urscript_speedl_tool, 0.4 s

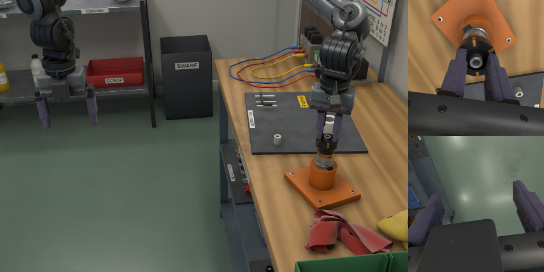R -317 511 919, 0 100 0, -100 0 -10, 94. L 287 594 971, -1 100 0, -92 0 40, 27. Base. Camera 764, -1 52 85, 100 3 0

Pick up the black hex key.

speedl(in_tool([0.000, 0.000, 0.000, 0.00, 0.00, 0.00]), a=5) # right
rq_move(0) # right
speedl(in_tool([-0.045, 0.036, -0.030, 0.06, -0.03, -0.04]), a=5) # left
rq_move(175) # left
set_base([0.000, 0.000, 0.000])
